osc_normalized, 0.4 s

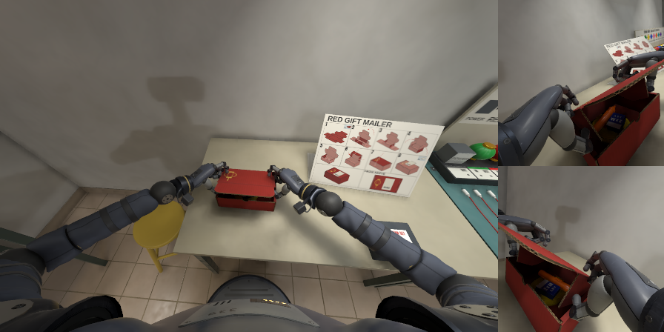R 487 -81 879, 28 58 -77, 82 27 50, 34, tips 16 13 109, 15 80 110, 6 43 74, -10 40 66, -21 39 59. L 501 95 883, 20 -61 -77, -77 38 -50, 33, tips 16 -14 109, 15 -80 111, 6 -44 74, -10 -40 66, -22 -39 60. Base. Head 0 50. Camera 126 0 1417, 64 0 -77, 0 -100 0

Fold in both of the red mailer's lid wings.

[0.014, -0.082, 0.055, -0.033, 0.037, -0.009, 0.31, 0.007, 0.000, -0.001, 0.000, 0.000, 0.000, 0.000, 0.000, 0.000, 0.000, 0.000, 0.000, 0.000, 0.000, 0.000, 0.035, 0.082, 0.062, -0.001, 0.003, 0.007, 0.31, 0.000, 0.000, 0.000, 0.000, 0.000, 0.000, 0.000, 0.000, 0.000, 0.000, 0.000, 0.000, 0.000, 0.000, 0.000, 0.000, 0.000, 0.000, 0.000, 0.000]
